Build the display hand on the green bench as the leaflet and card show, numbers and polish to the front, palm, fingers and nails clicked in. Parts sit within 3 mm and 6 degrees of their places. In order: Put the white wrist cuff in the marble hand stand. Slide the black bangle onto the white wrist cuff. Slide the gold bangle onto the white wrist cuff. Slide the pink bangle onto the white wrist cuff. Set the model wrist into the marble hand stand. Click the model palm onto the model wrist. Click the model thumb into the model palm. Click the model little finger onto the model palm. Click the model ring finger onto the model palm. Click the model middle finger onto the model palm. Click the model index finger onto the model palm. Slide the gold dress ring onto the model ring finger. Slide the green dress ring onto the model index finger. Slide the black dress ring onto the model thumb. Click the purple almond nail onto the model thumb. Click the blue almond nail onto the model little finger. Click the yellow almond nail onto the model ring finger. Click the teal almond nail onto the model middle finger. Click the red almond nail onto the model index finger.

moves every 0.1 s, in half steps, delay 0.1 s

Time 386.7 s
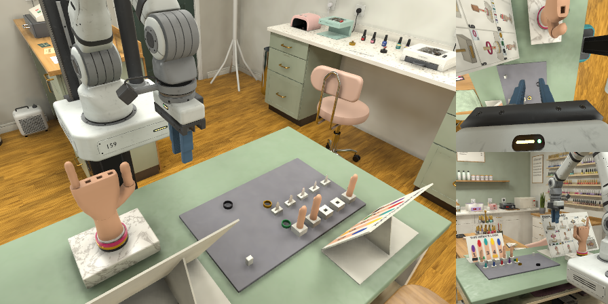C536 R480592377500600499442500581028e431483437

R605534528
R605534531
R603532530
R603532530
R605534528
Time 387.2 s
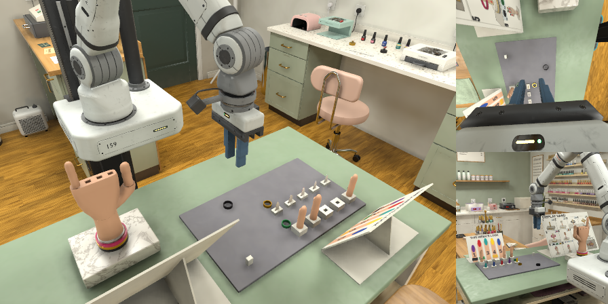C536 R510602385500600499442500581028e451492433

R606534529
R605534531
R603532530
R603532530
R605532528
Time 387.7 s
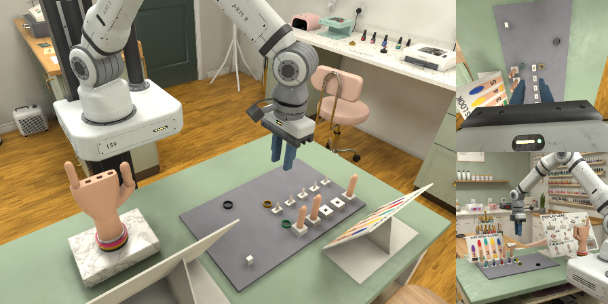C536 R537610393500600500442500581028e470505432

R606534529
R603534530
R603534530
R603532530
R603532530
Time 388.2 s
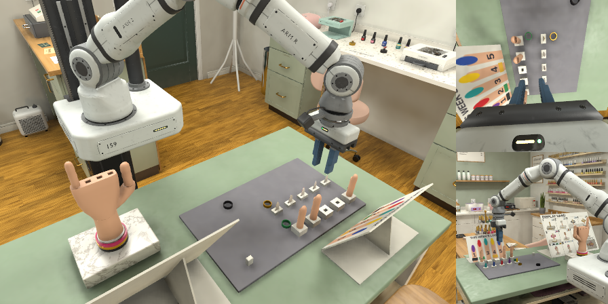C536 R564619401500600500442500581028e487524434

R597532527
R578526522
R555518515
R528508508
R509502502
